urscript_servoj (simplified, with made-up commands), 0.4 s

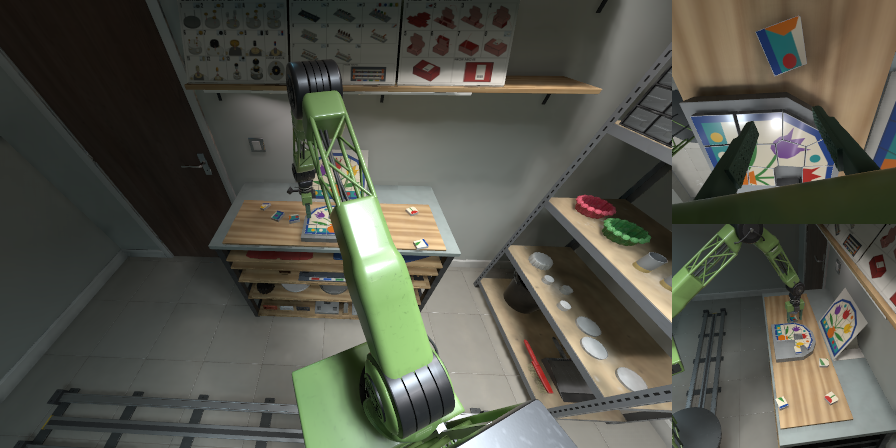R joints 0 52 99 0 29 -79, 894 0 959, -1 0 -100, 98 -18 0, 72. Torso joints 816. Base. Camera 16 166 1740, 67 -24 -70, -34 -94 0
servoj([-0.0011, 0.9114, 1.7292, -0.0066, 0.5064, -1.3781])
rq_move(79)
set_torso([0.816])
set_base([0.000, 0.000, 0.0000])

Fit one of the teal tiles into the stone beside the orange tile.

servoj([-0.0745, 0.9706, 1.6364, -0.0044, 0.5357, -1.3719])
set_base([0.000, 0.000, 0.0004])
